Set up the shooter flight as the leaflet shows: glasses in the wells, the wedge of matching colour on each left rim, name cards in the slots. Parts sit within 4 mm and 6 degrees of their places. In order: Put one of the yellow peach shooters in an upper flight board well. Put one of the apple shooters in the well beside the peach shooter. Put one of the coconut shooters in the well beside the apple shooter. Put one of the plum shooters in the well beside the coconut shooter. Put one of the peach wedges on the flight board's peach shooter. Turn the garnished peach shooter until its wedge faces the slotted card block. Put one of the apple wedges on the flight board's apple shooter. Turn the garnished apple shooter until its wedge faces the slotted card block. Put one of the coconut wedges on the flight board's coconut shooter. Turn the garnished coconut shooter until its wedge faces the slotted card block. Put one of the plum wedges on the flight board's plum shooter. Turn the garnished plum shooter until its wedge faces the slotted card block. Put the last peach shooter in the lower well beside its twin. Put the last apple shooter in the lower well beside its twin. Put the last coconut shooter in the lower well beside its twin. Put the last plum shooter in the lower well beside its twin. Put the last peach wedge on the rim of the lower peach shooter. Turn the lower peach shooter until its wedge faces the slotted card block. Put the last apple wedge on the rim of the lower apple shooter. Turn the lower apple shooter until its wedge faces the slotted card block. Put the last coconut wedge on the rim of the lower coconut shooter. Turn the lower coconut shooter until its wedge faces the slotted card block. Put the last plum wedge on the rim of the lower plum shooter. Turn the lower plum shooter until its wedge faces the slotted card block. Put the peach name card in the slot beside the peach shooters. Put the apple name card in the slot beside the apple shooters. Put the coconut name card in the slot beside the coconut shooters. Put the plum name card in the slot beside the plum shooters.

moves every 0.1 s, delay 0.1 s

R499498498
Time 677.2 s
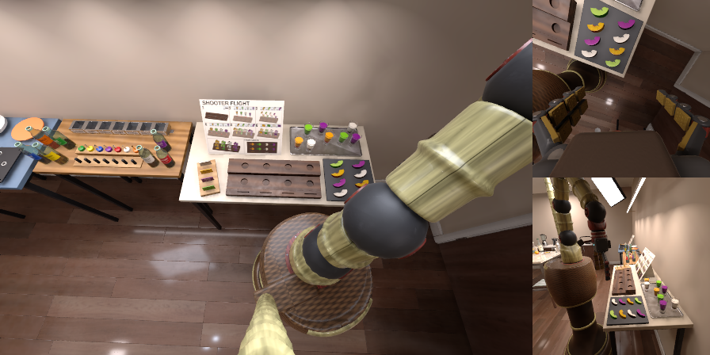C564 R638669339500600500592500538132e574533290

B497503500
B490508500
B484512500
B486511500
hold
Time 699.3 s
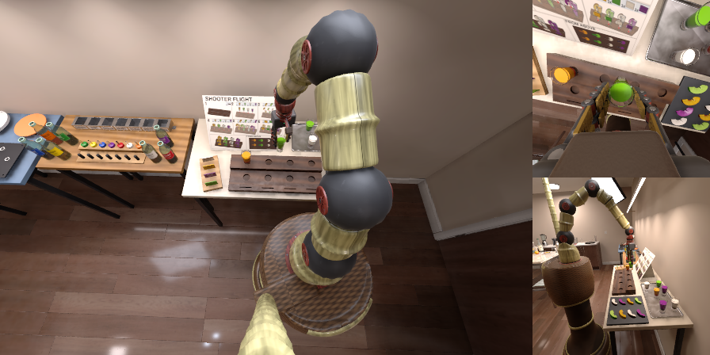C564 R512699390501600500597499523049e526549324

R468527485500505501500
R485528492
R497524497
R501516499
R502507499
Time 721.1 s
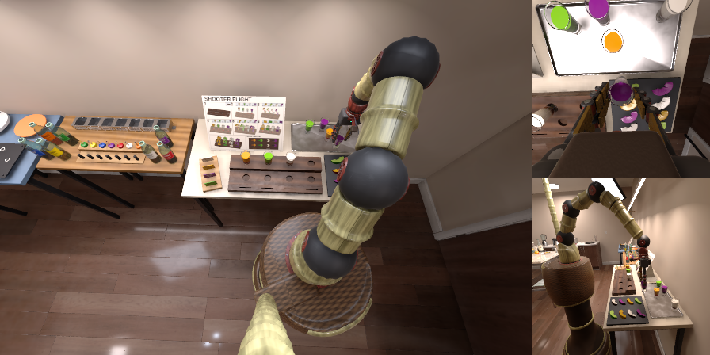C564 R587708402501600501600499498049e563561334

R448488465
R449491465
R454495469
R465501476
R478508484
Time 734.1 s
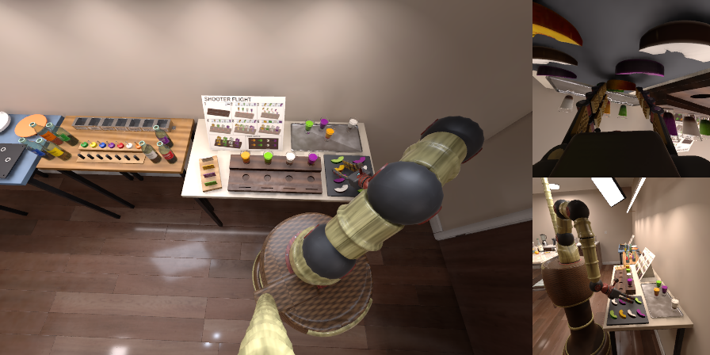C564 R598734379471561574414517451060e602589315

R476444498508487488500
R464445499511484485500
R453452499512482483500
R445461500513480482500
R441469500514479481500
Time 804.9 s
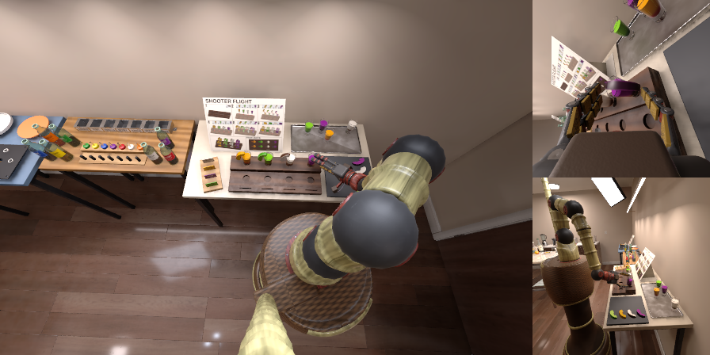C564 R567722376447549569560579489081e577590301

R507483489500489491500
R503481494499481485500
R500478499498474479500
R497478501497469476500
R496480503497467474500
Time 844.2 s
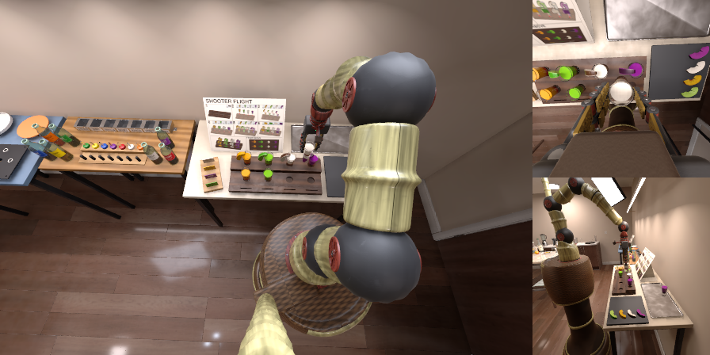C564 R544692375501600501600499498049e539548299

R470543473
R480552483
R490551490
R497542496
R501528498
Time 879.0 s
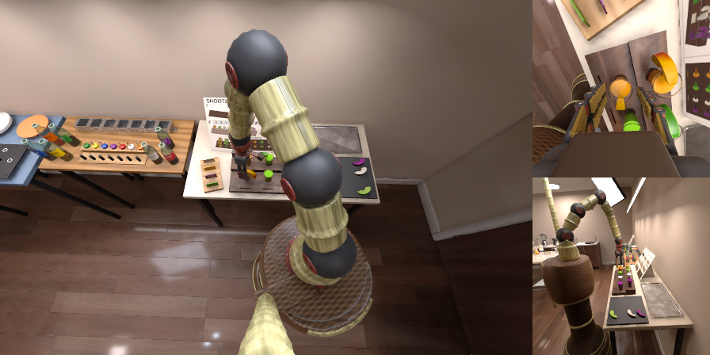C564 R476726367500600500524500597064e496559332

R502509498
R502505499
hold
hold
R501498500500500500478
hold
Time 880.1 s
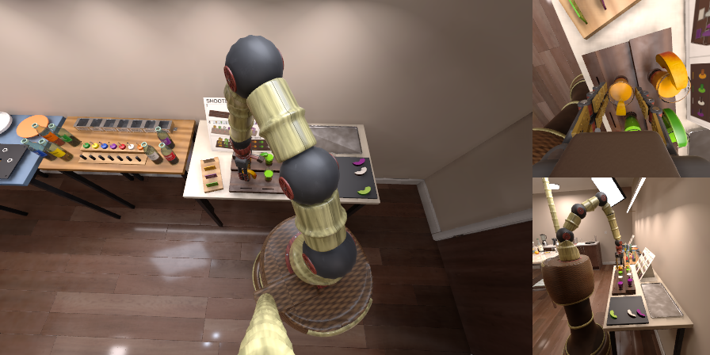C564 R476729366500600499524500597049e495562333

hold
hold
hold
R501499500500500500490
hold
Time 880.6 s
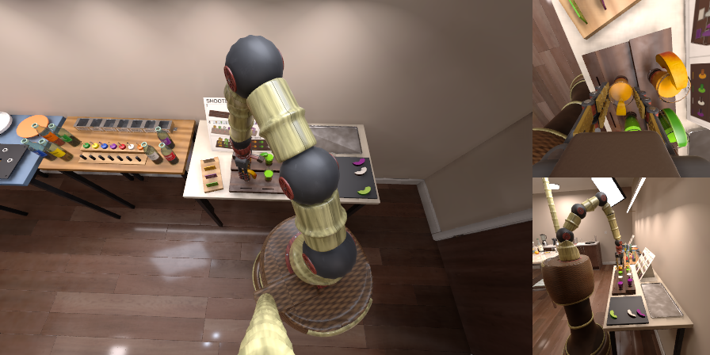C564 R476729366500600499524501597048e495562334

hold
R501499499501500501500
hold
hold
hold
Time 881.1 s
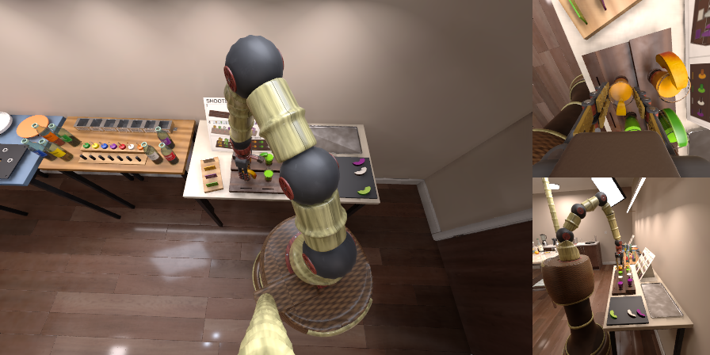C564 R476729366500600500524500597048e495562334

R501498500500509500500
R501498499500519500500
R501498499500529500500
R501498499500537500500
R500498499500544501500
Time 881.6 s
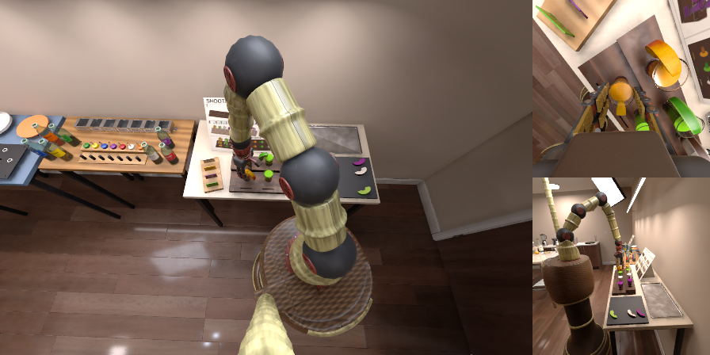C564 R476729366500600500561500579048e495562333

R500498499500549501500
R501498499499550501500
R501498499499550501500
R501498499500550500500
R500498499500550500500
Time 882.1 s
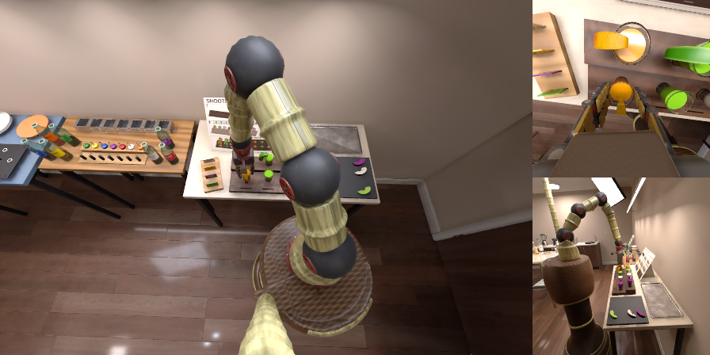C564 R475729366500600500600500497048e495562333

R500498499500550501500
R500498499500550501500
R501498500499548501500
R501498500499545500500
R501498500500541500500
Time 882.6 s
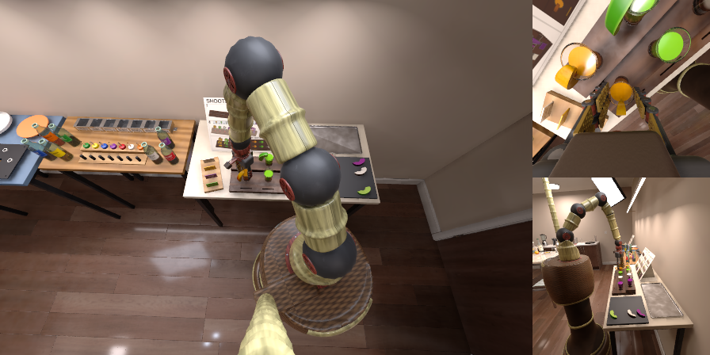C564 R475729366500600500558500419048e495562333

R500498500501536500500
R501499500500530501500
R501499500500525501500
R501499500500520501500
R501499500500515500512
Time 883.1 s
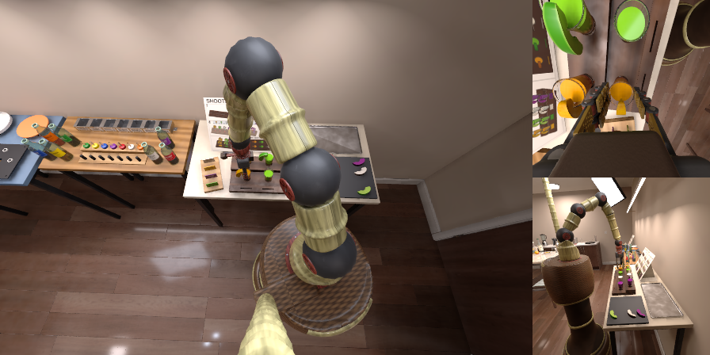C564 R474729367500600500508500400048e495562333

R501499500500508500500
hold
hold
hold
hold
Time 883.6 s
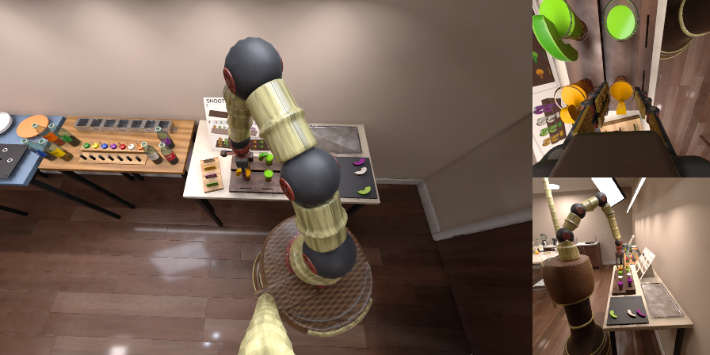C564 R474729367500600500500500400057e495562333

hold
hold
hold
hold
R501483500501501501500
R503466499501502501526
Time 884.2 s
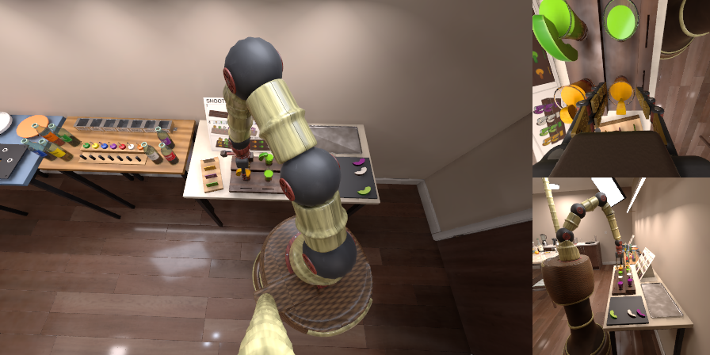C564 R475727366499600501500501400060e496560331

R512450498502503503500
R524445496503505505500
R540451495505507506500
R552464494505508506500
R555478494504508506500
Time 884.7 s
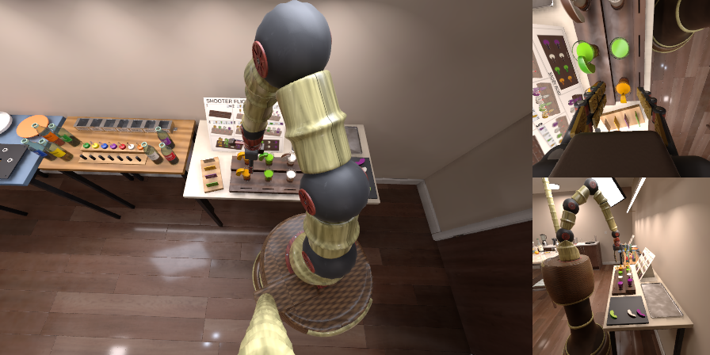C564 R490702365490599509489508401072e515540316

R554488494504508506500
R553495493504508506500
R552499492505508505500
R551501491505508505500e531505483
R555503491505509506500
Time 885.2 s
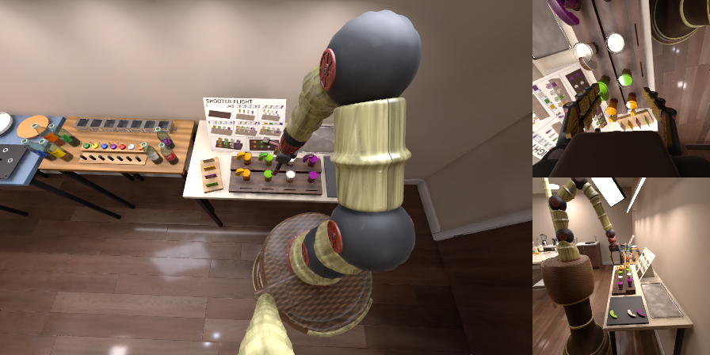C564 R517699362480596520473514405086e535539303

R560507492506510507500
R562509492507510508500
R561511491507511508500e531518491
R561513492507511507500
R561515493506511507500
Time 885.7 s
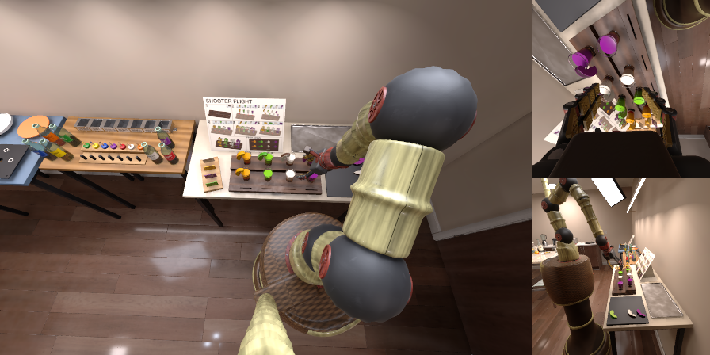C564 R549705359469588537453519414086e553549294

R561516493506511508500
R561517491507511508500
R562518491507511508500
R562519491506511508500
R562521491506511507500
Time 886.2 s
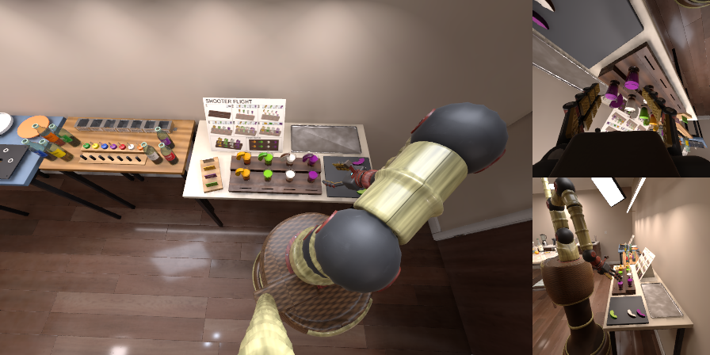C564 R583714355464576554434520428086e578565293

R561522492506511507500
R559523492506510507500
R559524492505509506500
R556526492504508506500
R552526492504507505500
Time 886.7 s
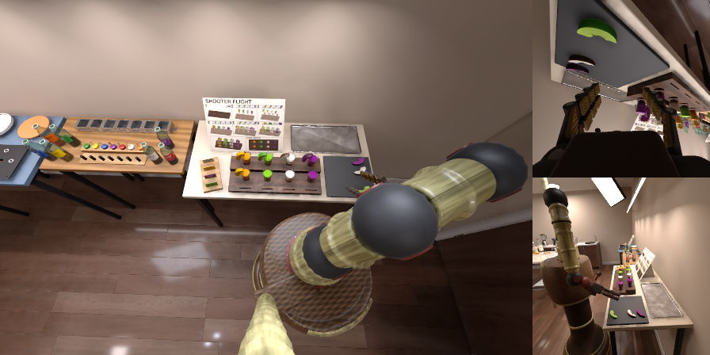C564 R615728351464565568420516442086e604586289

R540525494503506503500
R524521496501504502500
R509517498
R501512500500501499500
R498507500
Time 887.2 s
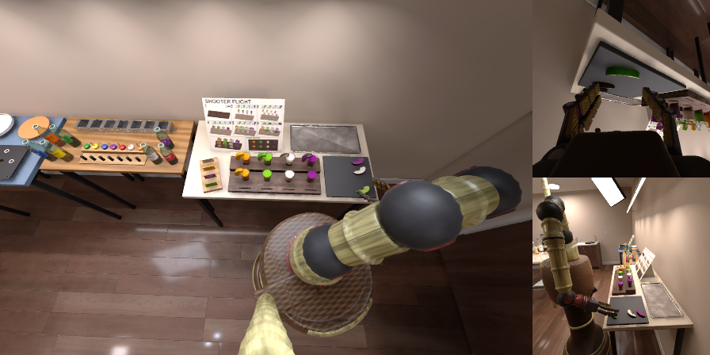C564 R627739350465561572416514447086e613600288

hold
hold
hold
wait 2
R498498499
hold
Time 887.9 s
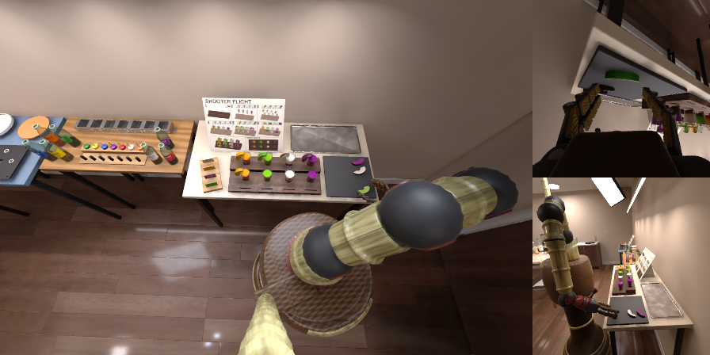C564 R627740350466561572416515448086e613600288

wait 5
R499498499
hold
R499499499
R499502499
R498503499
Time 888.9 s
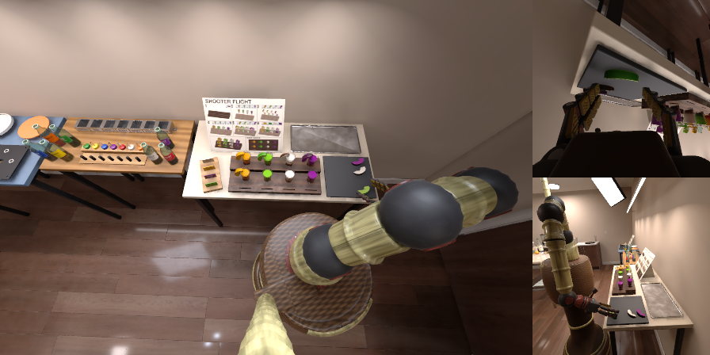C564 R627740350466561572416515448086e613601288

R499503499
R499503499
R499503499
R499503499
R499503499
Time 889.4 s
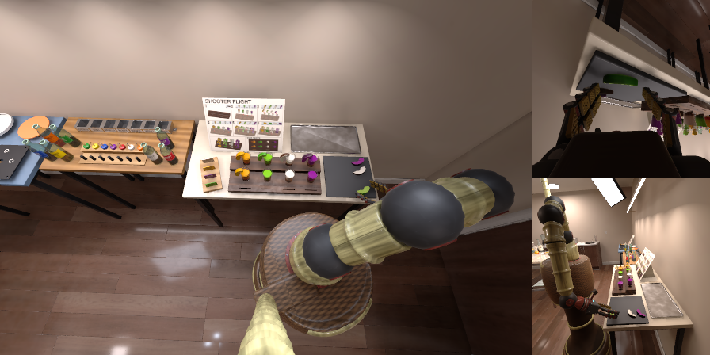C564 R627743350466561572416515448086e614603288

R499503499
R500503499
hold
R499500499
R499499499500499500482
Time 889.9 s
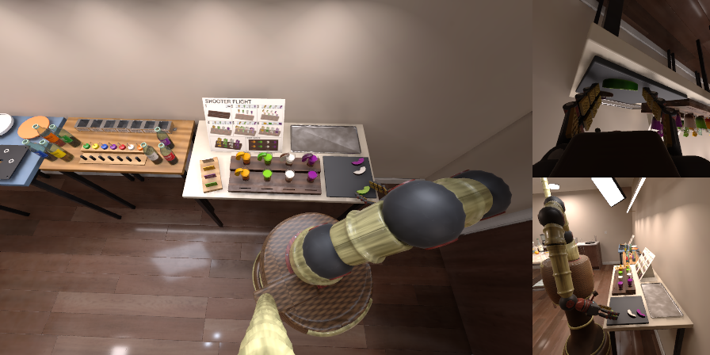C564 R627745350466561572416515448086e614605288

hold
R499498500500500500500
hold
hold
hold
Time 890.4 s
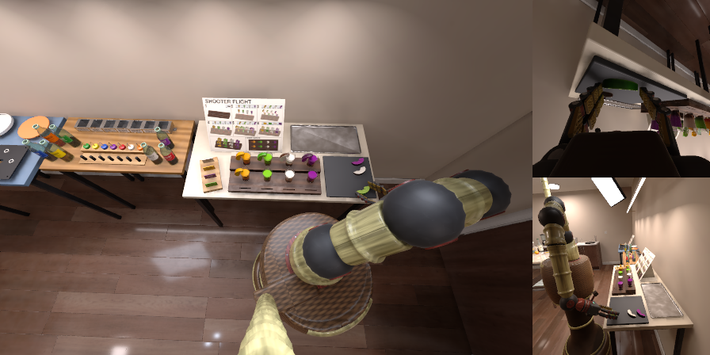C564 R627744350466561571416515447071e615605288

hold
hold
R498490499
R494480499501499498500
R481475501504495495500
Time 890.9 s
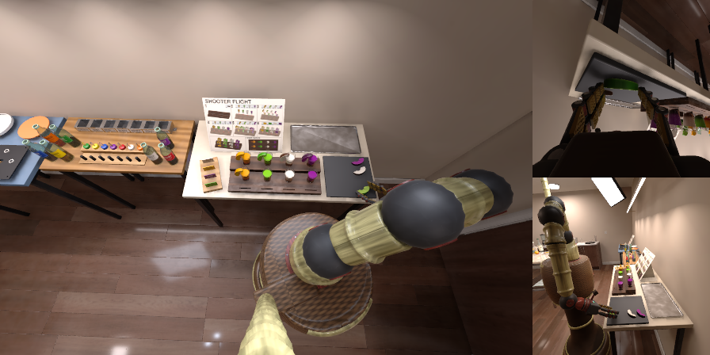C564 R625741350466561572417516447069e612601288

R464475502506491492500e477481500
R451475504509487488500
R443474505512484485500
R439475504513482483500
R439477504514480481500
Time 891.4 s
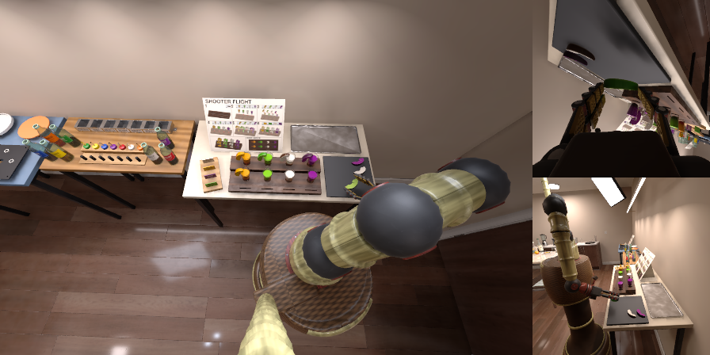C564 R600728352463557573440545434069e596589288

R439478504516478480500
R438479504516477480500
R438480504516477479500
R437481504517477479500
R436483504517477479500
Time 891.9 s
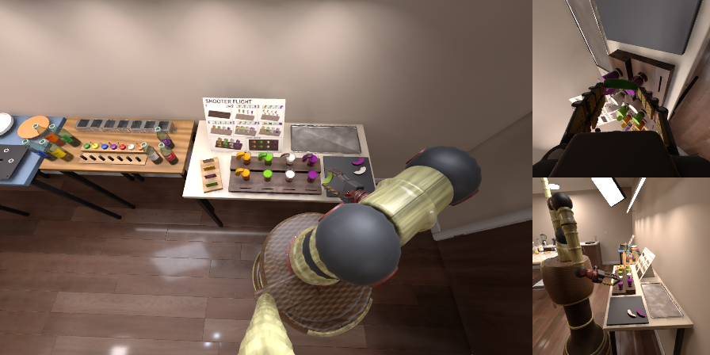C564 R567717355455553572493578438069e575580288

R437484504517477479500
R437486504516477480500
R437488504516478481500
R437492504515480482500
R438497503514482483500
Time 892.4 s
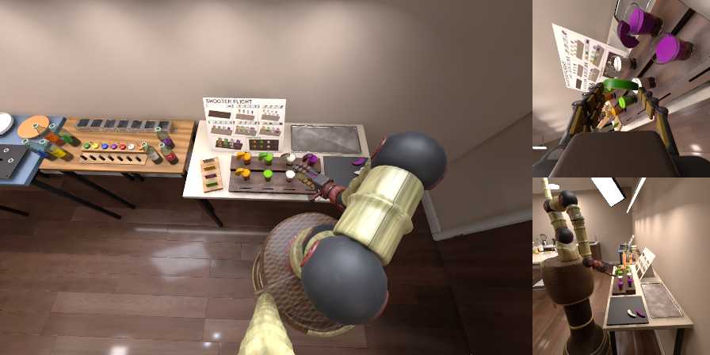C564 R533712358448552567545584471069e557574292

R443506503512484486500
R451515502510486488500
R469524502507490492500
R486528501504494496500
R497522500502497499500
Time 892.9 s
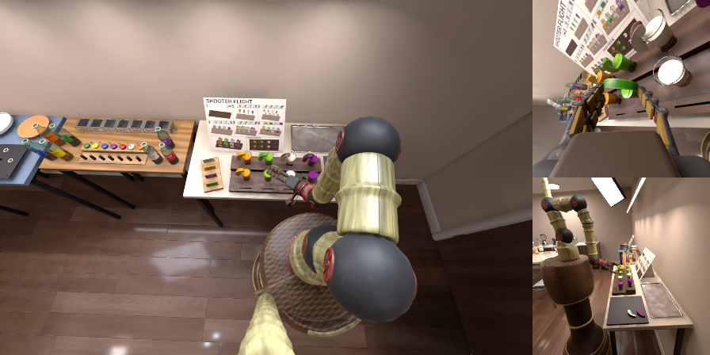C564 R512721360444553564566575495070e549581306

R501513499
R502505498
Re509502549
Re507500546
Re507500546
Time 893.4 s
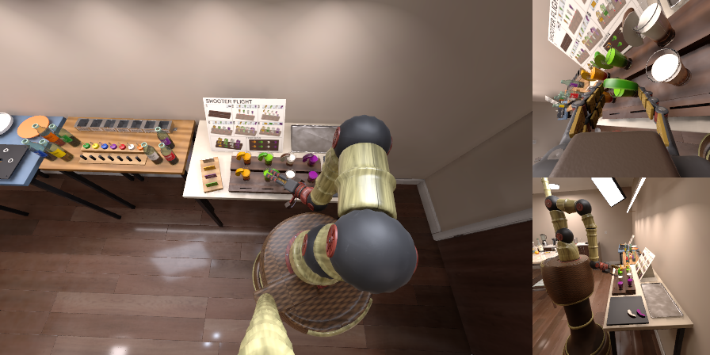C564 R511725359443552564565576496069e549585310

Re507500546
hold
Re508500547
R501499500
hold
R501498499
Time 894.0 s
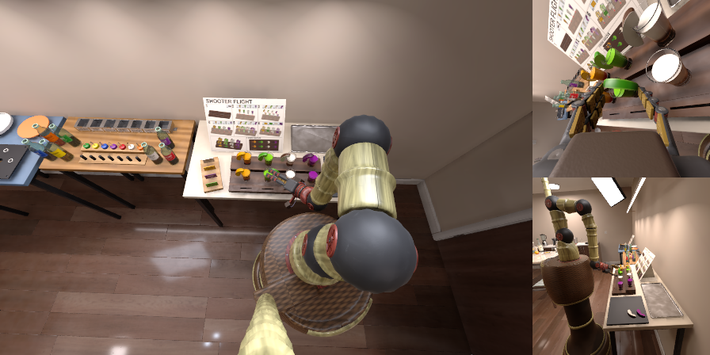C564 R511726360443552564565575496069e549585310

hold
hold
Re500502504
hold
hold
